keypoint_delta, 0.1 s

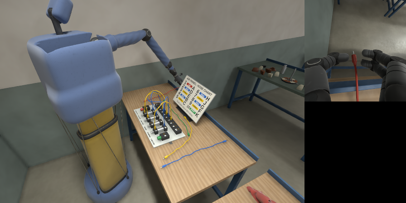R 372 953 1713, 56 83 3, 36 -21 -91, 31, tips 0 -27 159, 15 26 160, -15 26 160. Base. Camera 1847, -1 57 82, 100 2 0

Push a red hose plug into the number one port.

R499506499501498497498500505t500500500i500500500m500500500 B500500500
